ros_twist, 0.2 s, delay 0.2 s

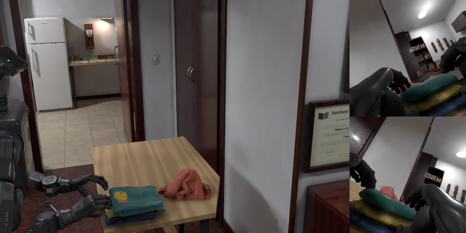R 319 -68 70, 75 34 -57, 61 -2 79, 47, tips 15 16 124, 21 77 125, 4 78 125, -13 78 122, -28 80 110. L 323 53 70, 71 -41 -57, -61 2 -79, 47, tips 15 -16 124, 21 -78 125, 4 -77 125, -12 -78 122, -27 -80 109. Base. Camera 227 -1369 834, 28 91 -30, 95 -30 -3

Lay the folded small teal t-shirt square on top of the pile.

right_twist: {linear: {x: 0.018, y: -0.002, z: 0.019}, angular: {x: 0.00, y: 0.00, z: 0.00}}
right_gripper: {position: 0.046}
right_thumb: {thumb_x: 0.000, thumb_y: 0.000, thumb_z: 0.000}
right_index: {index_x: 0.000, index_y: 0.000, index_z: 0.000}
right_middle: {middle_x: 0.000, middle_y: 0.000, middle_z: 0.000}
right_ring: {ring_x: 0.000, ring_y: 0.000, ring_z: 0.000}
right_little: {little_x: 0.000, little_y: 0.000, little_z: 0.000}
left_twist: {linear: {x: 0.020, y: 0.000, z: 0.019}, angular: {x: 0.00, y: 0.00, z: 0.00}}
left_gripper: {position: 0.047}
left_thumb: {thumb_x: 0.000, thumb_y: 0.000, thumb_z: 0.000}
left_index: {index_x: 0.000, index_y: 0.000, index_z: 0.000}
left_middle: {middle_x: 0.000, middle_y: 0.000, middle_z: 0.000}
left_ring: {ring_x: 0.000, ring_y: 0.000, ring_z: 0.000}
left_little: {little_x: 0.000, little_y: 0.000, little_z: 0.000}
cmd_vel: {linear: {x: 0.000, y: 0.000}, angular: {z: 0.00}}
